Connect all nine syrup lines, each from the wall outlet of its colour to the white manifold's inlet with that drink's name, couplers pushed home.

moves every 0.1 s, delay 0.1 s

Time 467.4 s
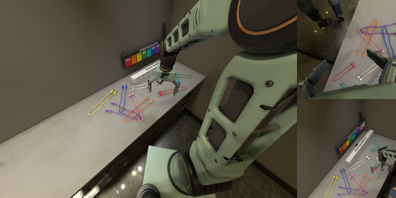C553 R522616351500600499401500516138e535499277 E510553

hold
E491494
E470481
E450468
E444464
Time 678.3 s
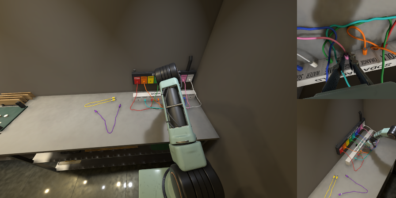C544 R544676430496587548400500492022e520553338 E496544

hold
R501499498
R501489492
R501476485501501500500e497476487
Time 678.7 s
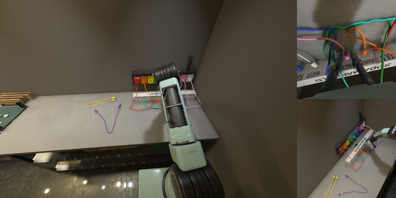C544 R544674428496588548400500492029e520550337 E496544

R501465478
R500461474
R492458475499501501500
R482459478
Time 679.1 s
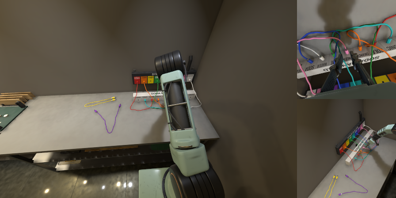C544 R543657419497587549400500494029e518534327 E496544

R470463485499501500500
R460468491499502500500
R452476496e460492477
R447481499500502500500e458498479
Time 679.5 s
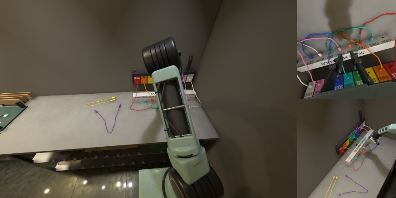C544 R527643414498587549400500496029e505526315 E496544

R446487500e460504481
R445492500500502500500
R444497500500502500500
R445501500
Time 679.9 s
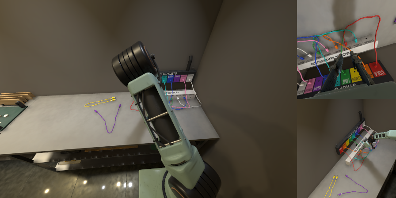C544 R504639414499587549400500499029e489529307 E496544

R445504500500502500500
R445505501e462523486
R445506500501502500500e465525486
R445507500e469526487
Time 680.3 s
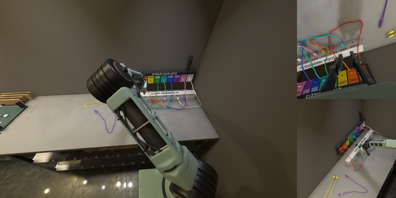C544 R480641414501587549400500501029e473538301 E496544

R445509500501501501500e471529489
R447512500500502500500e474531491
R448517500500502500500e477533494
R449520500e479536495
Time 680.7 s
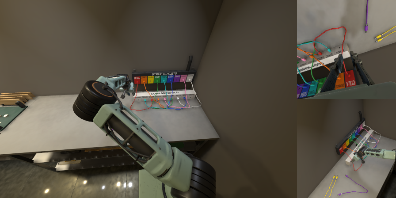C544 R456647414503587549400501504029e461552297 E496544

R451524500501501501500e483536498
R452528501501502501500e486540501
R455530501
R460530500501501500500
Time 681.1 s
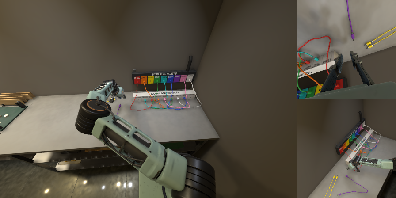C544 R436659413504587549400501506029e455570297 E496544

R472524500
R483520500
R493511501500500501500
hold
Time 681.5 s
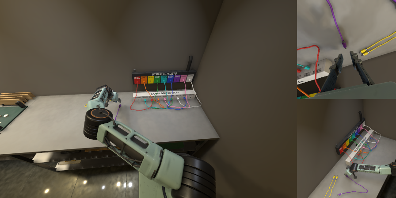C544 R427668413505587550400501508029e454580299 E496544

hold
hold
R501512498500499500494
R501524496
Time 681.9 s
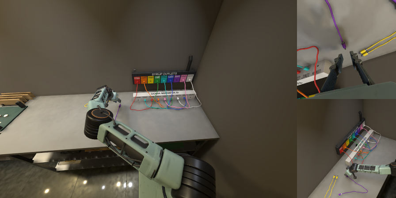C544 R427669413504587550400500507029e454580299 E496544

R500528497500499500500
R500523498
R500519499
R500515500
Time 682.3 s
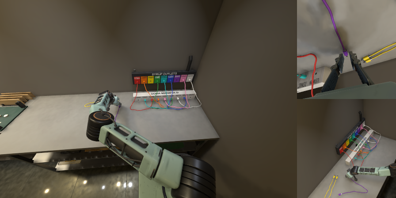C544 R428680412504587550400500506023e454586300 E496544

R500508500
R501503500500499500490
hold
R501500500
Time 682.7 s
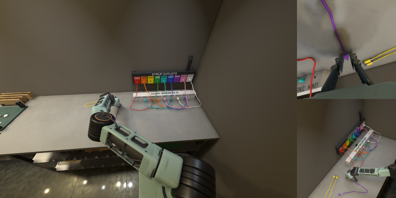C544 R428682412503587550400500506018e454587300 E496544

R501500500
R501500500500500500492
R500500500500500500492
R500500500500500500492
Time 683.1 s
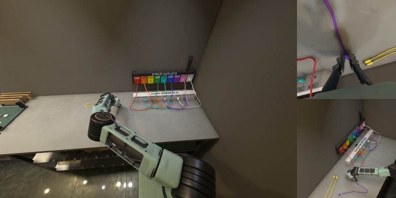C544 R428682412503587550400500506015e454586300 E496544

hold
hold
hold
R500486499e498492495
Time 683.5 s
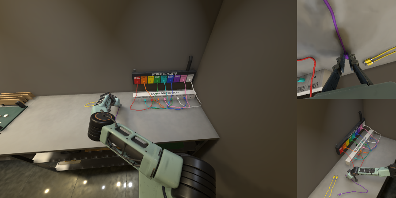C544 R428682412503587550400500506014e454586300 E496544

R503472499e497483492
R514462496499500499500
R527461494498500499500
R536463492497500499500
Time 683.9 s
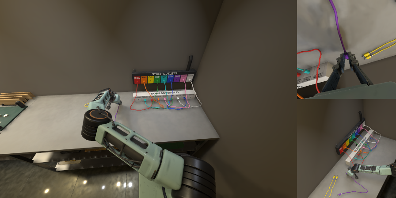C544 R434667411503587549400501505014e453573296 E496544

R543467491497499498500
R545471490496499498500
R546470490496500498500e512463495
R546469490496500497500
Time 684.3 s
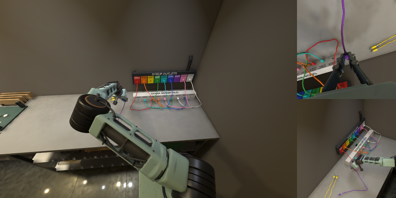C544 R452653407504589545400502504014e458555294 E496544

R546469491497500497500
R547469491497500498500
R547469491497500498500
R546469491496499498500e518472497
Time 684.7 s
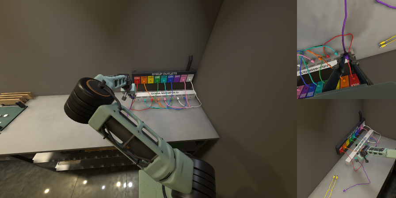C544 R472640403506591542400505503014e466539292 E496544

R545469490496499498500e518475496
R545470490497500498500
R545469490497500498500
R545469491496500498500
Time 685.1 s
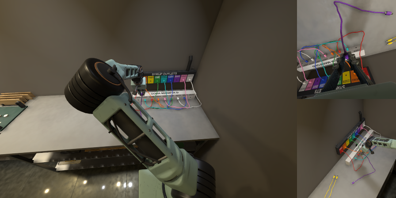C544 R492626398508592538400508501014e475528290 E496544

R546469491496500498500
R545470491497500498500
R545469491497499498500e518484496
R545470491497499498500e517487497
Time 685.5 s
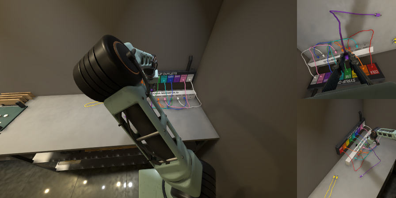C544 R511612395509594534401510500014e485519289 E496544

R545470491497500498500
R545469490497500497500
R545469490497500497500
R545469491497500498500
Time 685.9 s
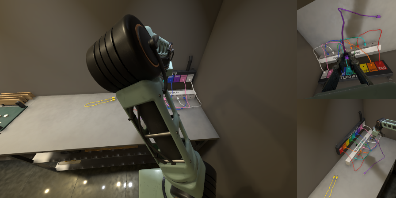C544 R531599390513595530401514499014e495513288 E496544

R545469491496500499500
R545469491497499498500e518494504
R544469491497499498500
R543470490497500498500
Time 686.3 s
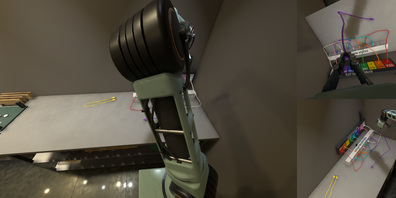C544 R551585386514596526401515497014e504510289 E496544

R546470491497500498500
R548472492498500498500
R549476494498500497500e517501514
R550488498499499497500e516504518
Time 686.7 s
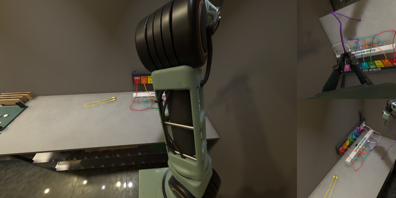C544 R571573383517596522402518496014e512509293 E496544

R551501503501499497500e518506521
R546518509503499498500e516507521
R538532514505498498500e514509520
R527542518505498498500e510510519
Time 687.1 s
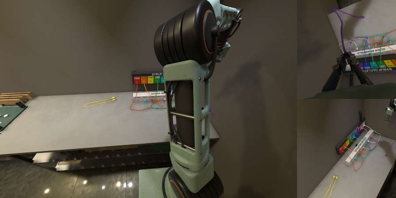C544 R591579386518595525402520494014e520512302 E496544

R520547520506499499500e508510519
R516549520506499499500e508511519
R515550519506498499500e510512519
R514550520506498499500e512514519
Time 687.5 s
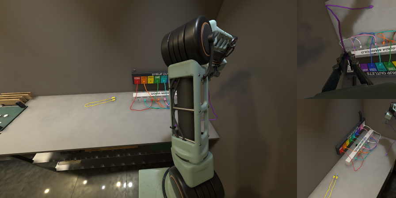C544 R600601394518593533403521494014e524517311 E496544

R514550520506499499500e514515520
R513549520506499499500e516516520
R513550520506499499500e519518520
R514550520506498499500e522520519
